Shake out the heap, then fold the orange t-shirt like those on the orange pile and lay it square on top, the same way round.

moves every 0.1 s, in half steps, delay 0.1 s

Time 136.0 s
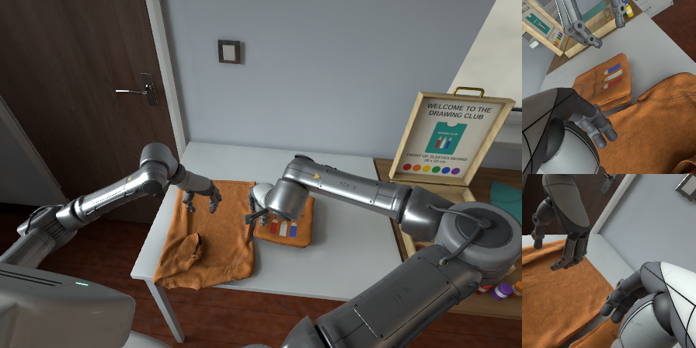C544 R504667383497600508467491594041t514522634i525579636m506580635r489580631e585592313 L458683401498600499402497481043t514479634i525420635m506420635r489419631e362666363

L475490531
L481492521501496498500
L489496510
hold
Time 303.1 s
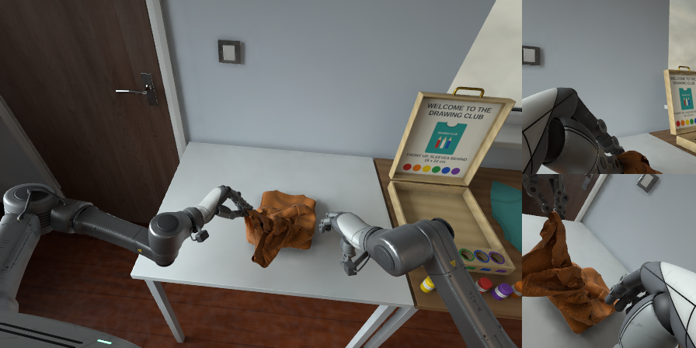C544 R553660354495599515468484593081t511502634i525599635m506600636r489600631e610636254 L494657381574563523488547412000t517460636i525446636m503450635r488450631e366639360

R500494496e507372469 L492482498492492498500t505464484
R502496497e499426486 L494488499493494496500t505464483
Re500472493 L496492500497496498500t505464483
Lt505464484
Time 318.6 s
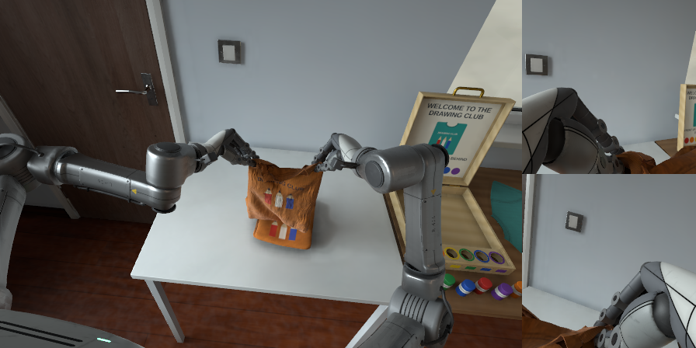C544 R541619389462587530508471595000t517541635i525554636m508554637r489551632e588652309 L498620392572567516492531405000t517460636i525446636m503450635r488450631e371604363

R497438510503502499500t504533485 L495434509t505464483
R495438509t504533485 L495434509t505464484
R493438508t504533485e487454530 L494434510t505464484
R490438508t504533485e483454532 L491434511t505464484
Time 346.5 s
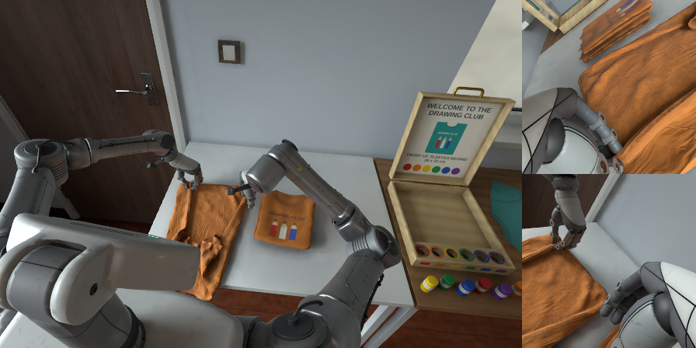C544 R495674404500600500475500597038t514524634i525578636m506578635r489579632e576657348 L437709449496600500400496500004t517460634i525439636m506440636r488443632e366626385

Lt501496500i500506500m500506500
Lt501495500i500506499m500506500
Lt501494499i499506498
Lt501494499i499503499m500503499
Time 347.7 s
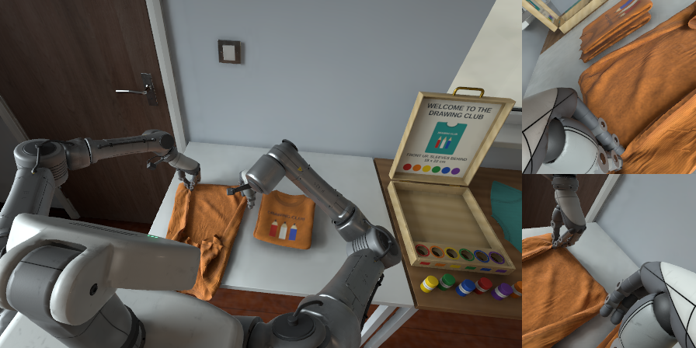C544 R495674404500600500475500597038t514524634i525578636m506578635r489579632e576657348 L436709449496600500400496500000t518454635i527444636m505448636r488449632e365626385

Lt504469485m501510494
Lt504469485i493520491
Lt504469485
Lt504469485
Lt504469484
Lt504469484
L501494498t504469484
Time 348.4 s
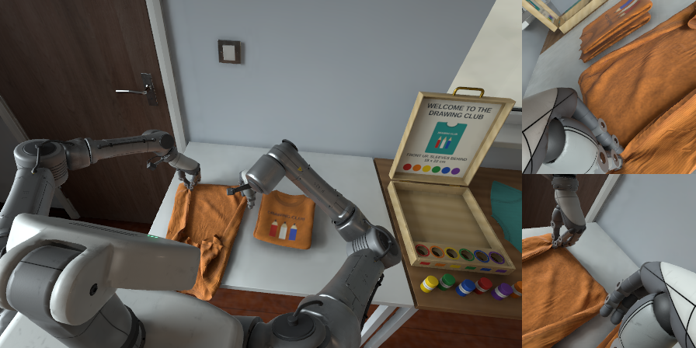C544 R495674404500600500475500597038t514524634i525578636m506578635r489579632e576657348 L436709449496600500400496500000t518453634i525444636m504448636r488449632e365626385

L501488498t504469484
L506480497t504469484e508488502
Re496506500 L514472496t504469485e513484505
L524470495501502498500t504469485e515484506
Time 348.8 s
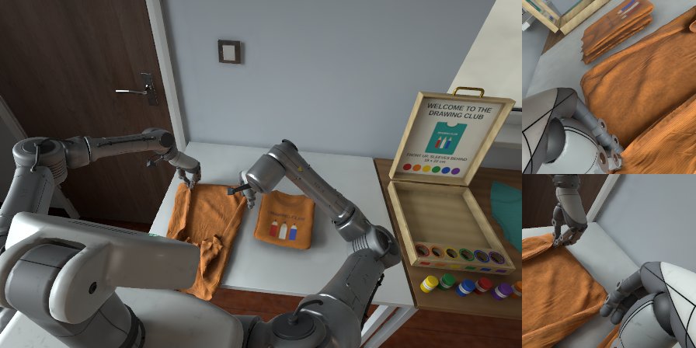C544 R495674404500600500475500597038t514524634i525578636m506578635r489579632e576657348 L437707449496600500400496500000t518453634i525444636m504448636r488449632e365625385

L531480495t504469485e519494507
L539486497t504469484e526500511
L541496494t504469484
L539504493t504469484
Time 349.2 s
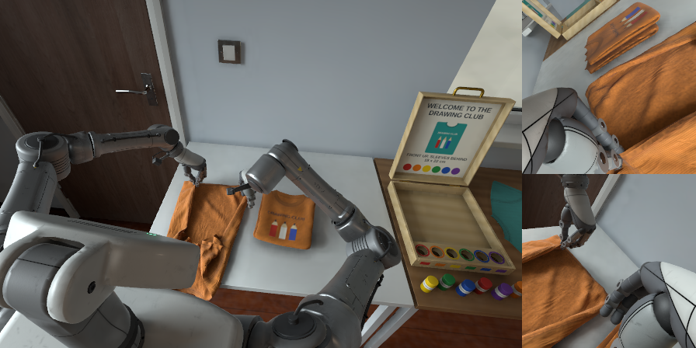C544 R495674404500600500475500597038t514524634i525578636m506578635r489579632e576658348 L445704448497600500400497500000t518453634i525444636m504448636r488449632e370622387

L536506498t504469484
L531516495t504469484
L521516496t504469484
L514512496t504469484
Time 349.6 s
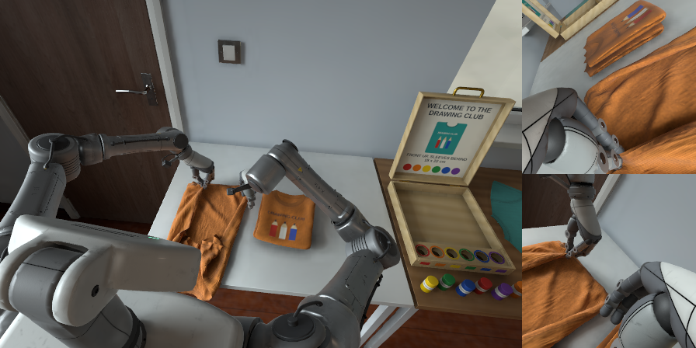C544 R495674404500600500475500597038t514524634i525578636m506578635r489579632e576658348 L451706448497600500400497501000t518453634i525444636m505448636r488449632e374624389

Lt504469485
L502500497t504469484
Lt504469484
Lt504469484
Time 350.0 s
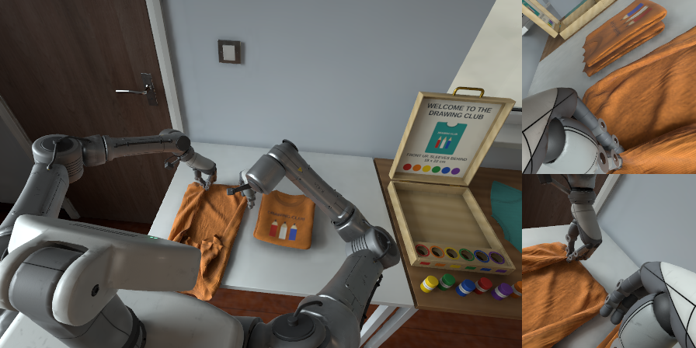C544 R495674404500600500475500597038t514524634i525578636m506578635r489579632e576658348 L452707448497600500400497500000t518453634i525444636m505448636r488449632e375625389

Lt504469484
L504502498t504469484
L512506500499498502500t504469484
L512506500t504469484
Lt504469484
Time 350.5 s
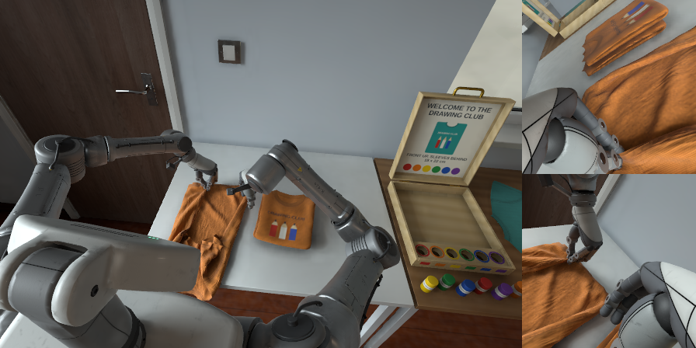C544 R495674404500600500475500597038t514524634i525578636m506578635r489579632e576658348 L454708448496600500400496500000t518453634i525444636m505448636r488449632e377625389

Lt504469484
Lt504469484
L499498497t504469484
Rt500501500i500497499m500499500r500498500 Lt504469485
R496500495m501500500r500496500 L506498497t502478490i497515494m501504497r500496500
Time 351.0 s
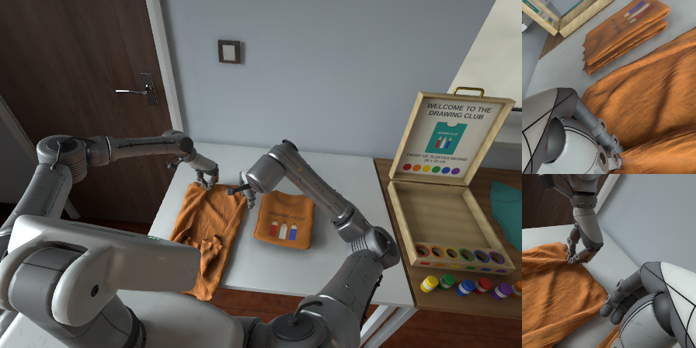C544 R495674404500600500475500597038t514524634i525578636m506578635r489579632e576658348 L454708448496600500400496500000t518453634i525444636m505448636r488449632e377626389

R493502491t500506499i500495499m500499500 L511498497501502498500t499499497i499499499m502491500r500485502
R487504487t500501500i500499500 L514498496t497515500i499488500m502485500r500483500
R484504484500502500500t500501500i500501500 L514498496t497519500i499485500r500488499
R479506481t500507499i500497500m500497500 L516498496t497519501i499483500m501486500r500493499
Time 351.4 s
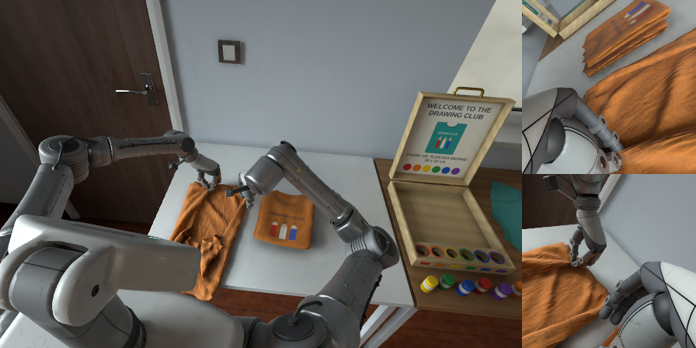C544 R494674403500600500475500597032t515527634i525573635m507577635r489575632e575658349 L456708448497600500400497501000t518455633i525440636m506440635r488436633e378626389

R478508478500502500500t500500501i500500501m500499500 L516498496t499508500i500494499m500493500r500495499
R475510476500502500500t500501500i499500500 L519498495t500501500r500496500e523496504
R475510476t500497500i500501500m500499500 L519498495e521496503
R475510476500502500500t500499500 L523496497i500501500
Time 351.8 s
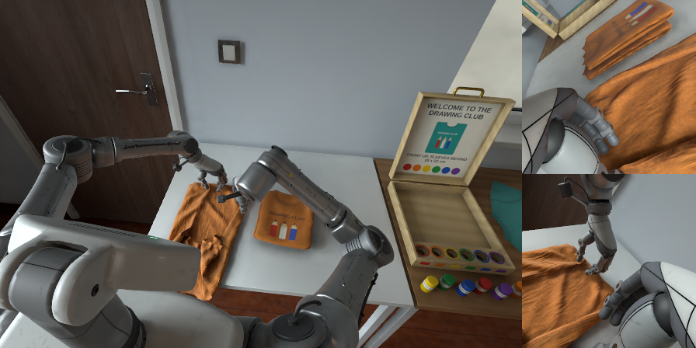C544 R489676398500600500476499597030t515528634i524574635m507575635r489575632e572660350 L460708447497600500400497501027t515472634i525428635m507428635r488428631e381625390

R475510476498502499500 L525496496
R474506478500504500500e485500514 L530490497
R475508476e491486516 L530488497
R477510475500502500500e490486513 L533482496
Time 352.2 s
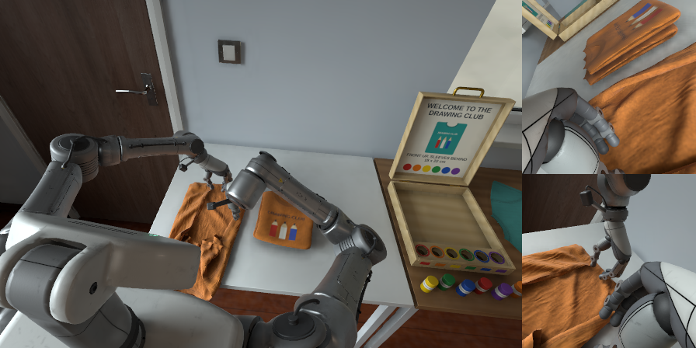C544 R484678394500600500478500598030t515527634i525574635m506574635r489575632e569660352 L465708447497600500400497500026t515471634i525428636m507428635r488428631e384625391

R476508477e490484513 L537476496
R475510476498502499500e488482516 L544470496
R475510476e488484516 L550466497
R475508476500502500500e488484516 L554468495
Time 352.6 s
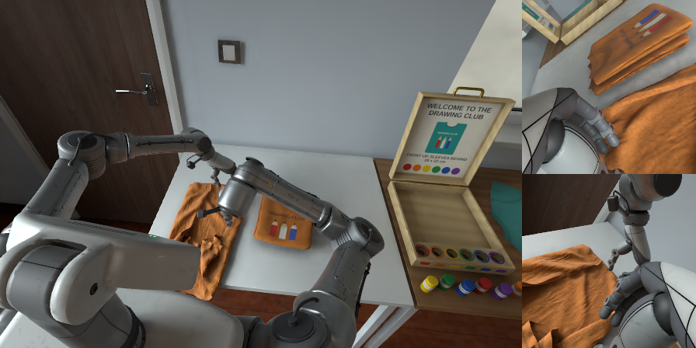C544 R479681389500600500480500598030t515527634i525574635m506574635r489575632e566656356 L474703447497600500400497501026t515471634i525428636m507428635r488428631e392622392

R475508476e485480517 L557472494
R475508476500504500500e485486517 L557480494
R476508477e482488515 L556488496
R477508480e485486514 L550498494
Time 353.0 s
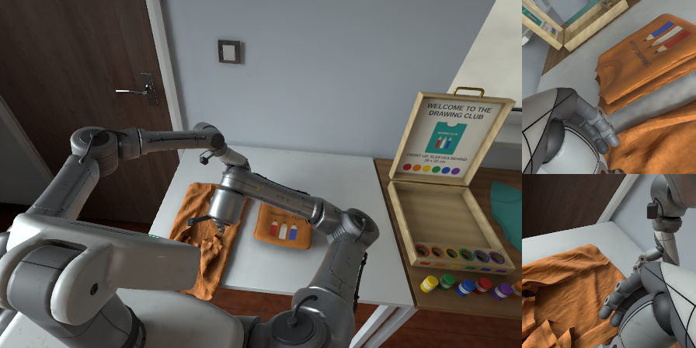C544 R474683385500600500481500598030t515527634i525574635m506574635r489575632e563653359 L484698446497600500400497501026t515471634i525428636m507428635r488428631e399621393

R479506481e485484514 L543504493
R484504484499502502500e491484511 L531508495
R488502488e498486508 L521508496
R494500494e498490503 L509506496
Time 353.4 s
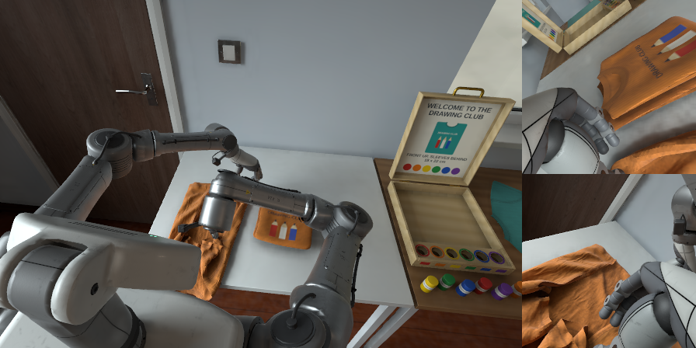C544 R470685382500600500482500598030t515527634i525574635m506574635r489575632e560650362 L493699445497600500400497501026t515471634i525428636m507428635r488428631e407622393

hold
hold
hold
hold
L498510499
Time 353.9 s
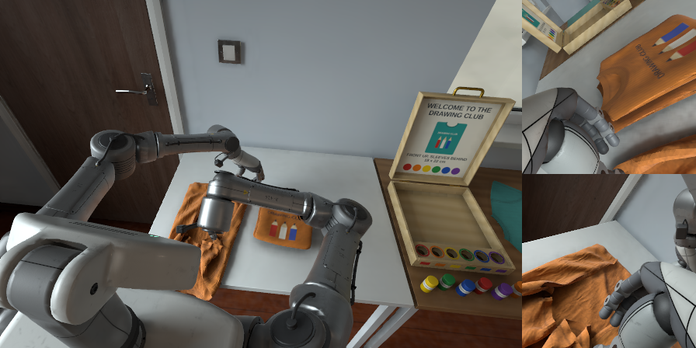C544 R469685381500600499483500598030t515527634i525574635m506574635r489575632e560649362 L495700445497600500400497500026t515471634i525428636m507428635r488428631e409623392

L498522499
L499530497
L499530497500498500500
L500530496
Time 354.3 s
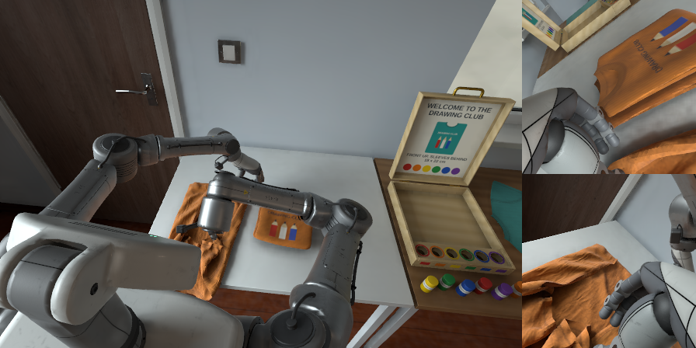C544 R469685381500600499483500598030t515527634i525574635m506574635r489575632e560649362 L495705446497600500400497500026t515471634i525428636m507428635r488428631e410627392

L499528497
L499516497
hold
hold
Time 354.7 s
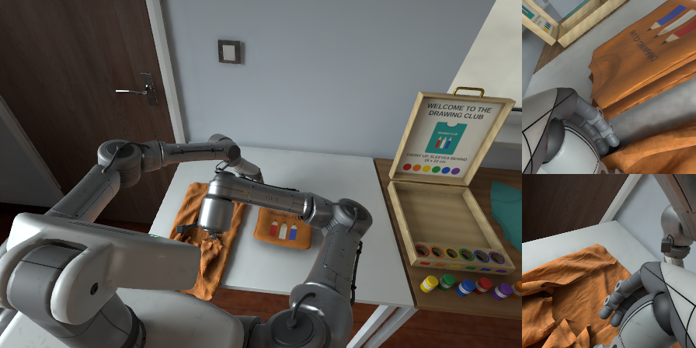C544 R469685381500600499483500598030t515527634i525574635m506574635r489575632e560649362 L495710445497600500400497500026t515471634i525428636m507428635r488428631e411630392

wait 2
L497498498t500499500i500502500m500502500r500502500
L494498499t501496500i500505500m500505500r500505500
L492498498i500505500m500505500r500505500
L493496496t501496501i500506500m500506500r500505500
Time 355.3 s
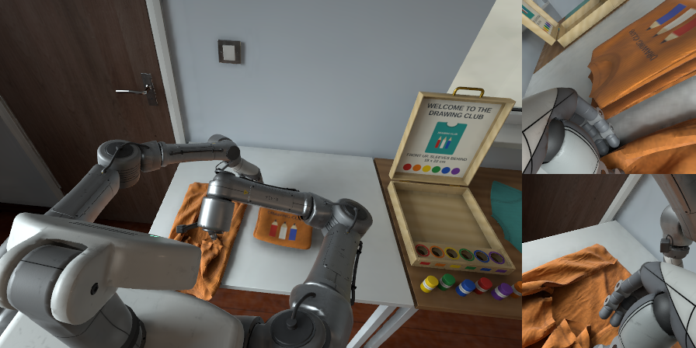C544 R469685381500600499483500598030t515527634i525574635m506574635r489575632e560649362 L494710446497600500400497500023t515470634i525430636m507430636r488430631e410630392

L493496496t500497501i500506500m500506500r500505500
L494498499t501496500i500506500m500506500r500505500
L494498499t501494500i500506500m500506500r500506500
L495498497t501494500i500506500m500506500r500506500
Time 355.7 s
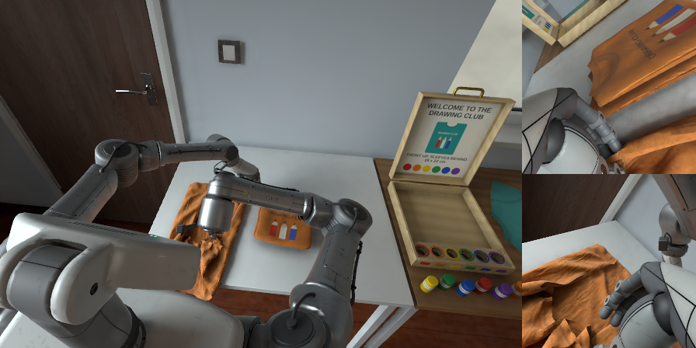C544 R469685381500600499483500598030t515527634i525574635m506574635r489575632e560649362 L493710446497600500400497500009t516464635i525438636m507438636r488437632e409630392

L493498496t501495500i500506500m500506500r500506500
L493498496t501494499i500506499m500506499r500506500
Lt501494500i500506499m500506500r500506500
Lr500505500
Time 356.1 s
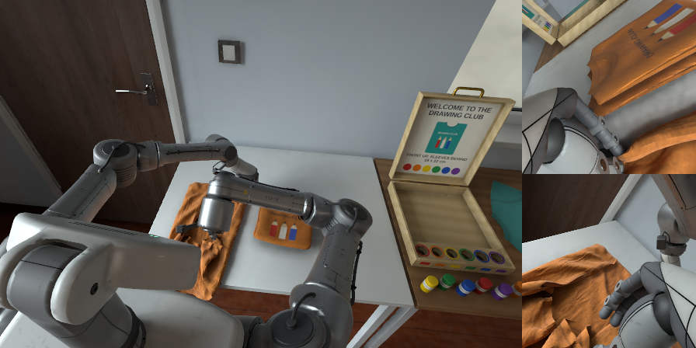C544 R469685381500600499483500598030t515527634i525574635m506574635r489575632e560649362 L492710446497600500400497500000t517460635i525444636m507445636r488444632e407630392

Lt501492497i498505498m500504498
Lt503478492i496513495m499509495
Lt504467485i494519491m499512493
Lt505464484i494521491m499512494
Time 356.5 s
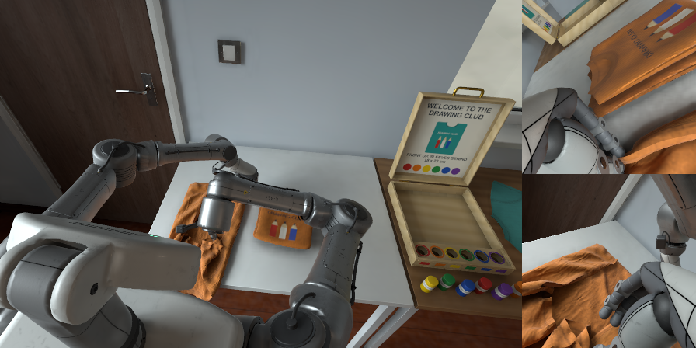C544 R469685381500600499483500598030t515527634i525574635m506574635r489575632e560649362 L492710446497600500400497500000t517459635i525445636m507446636r488448632e408630392

Lt505464484
Lt505464484i493519491
Lt505464483
Lt505464483
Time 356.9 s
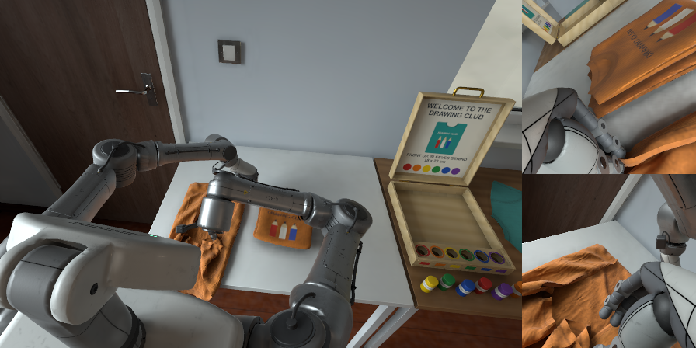C544 R469685381500600499483500598030t515527634i525574635m506574635r489575632e560649362 L492710446497600500400497500000t517459635i526446636m509446637r488448632e408630392

L498496499t505464484
L497492498t505464484
L497486498t505464484e504492500
L496478500t505464483
L493470500t505464483
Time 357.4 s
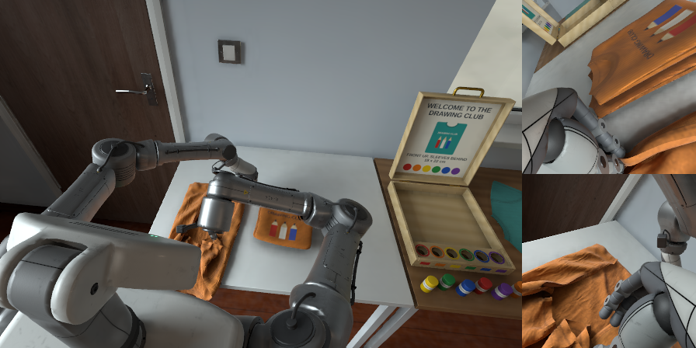C544 R469685381500600499483500598030t515527634i525574635m506574635r489575632e560649362 L491709446497600500400497500000t517459635i526446636m509446637r488448632e407628392

L486466501t505464483
L479466500502502501500t505464483
L472470500t505464483
L467476501500500500500t505464483
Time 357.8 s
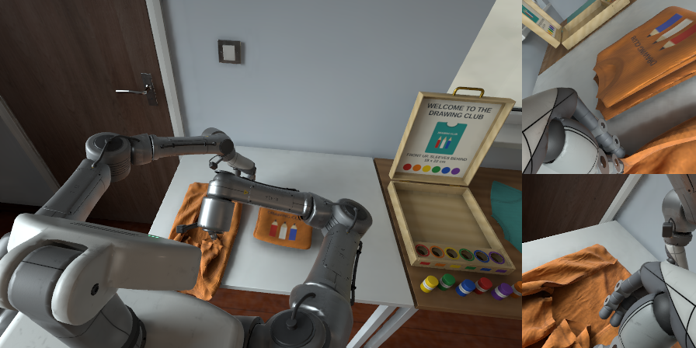C544 R469685381500600499483500598030t515527634i525574635m506574635r489575632e560649362 L488702446496600501400496501000t517459635i526446636m509446637r488448632e403623393

L461482503t505464483
L461490500t505464483e475494499
L459498499t505464483
L461506500t505464483
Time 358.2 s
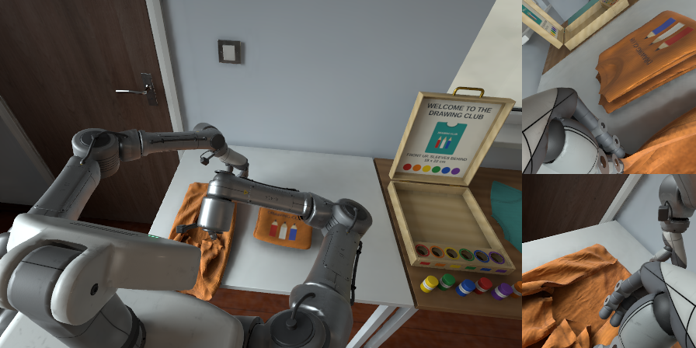C544 R469685381500600499483500598030t515527634i525574635m506574635r489575632e560649362 L482700447497600501400497500000t517459635i526446636m509446637r488448632e397622393

R499500497 L463514499t505464483
L465518500t505464483
L470518499t505464483
L477520496t505464483
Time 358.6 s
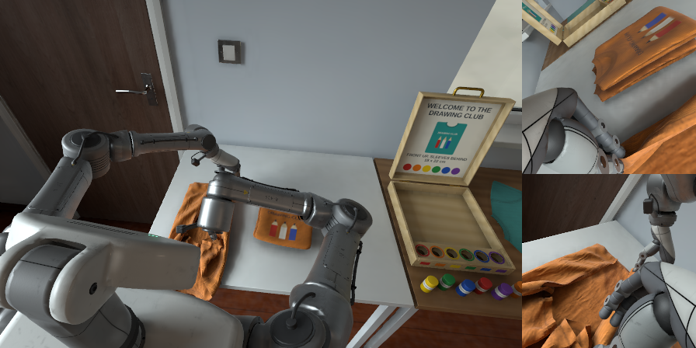C544 R469685381500600499483500598030t515527634i525574635m506574635r489575632e560649362 L473703448497600500400497500000t517459635i526446636m509446637r488448632e390623392

L484518495t505464483
L490512497t505464483
L497504498t505464483
L499500497t505464483
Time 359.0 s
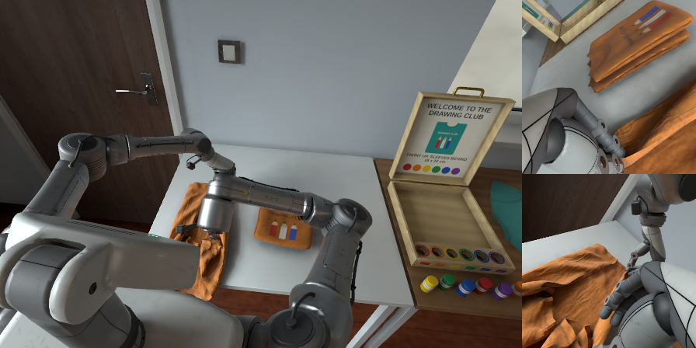C544 R469685381500600499483500598030t515527634i525574635m506574635r489575632e560649362 L470706447496600500400496500000t517459635i526446636m509446637r488448632e389625392

Lt505464483
Lt505464483
Rt500502500i500499500m500499500r500497500 Lt505464483
R498498499500502500500t500501500i500501500m500500501r500496500e498492503 Lt505464483
R498500499500504500500t501507498i500497499m500498499e499484506 Lt505464483
R497500501498508499500t500501500i500499500m500499500e492482509 Lt505464483
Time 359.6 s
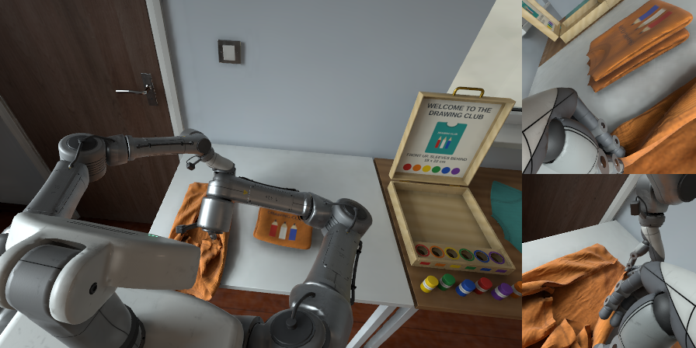C544 R469685381500600499483500599029t515529634i525573635m506573635r489573632e559648363 L470706447496600500400496500000t517459635i526446636m509446637r488448632e389625392

R496502500498512499500i500501500e487484511 Lt505464483
R494506499498514499500t500506499i499497500m500498500e484486511 Lt505464483
R495510501498516499500t501516495i499492498m500495498e484488511 Lt505464483
R495514501498516499500t500500501i500498500m500498500e485494510 Lt505464483
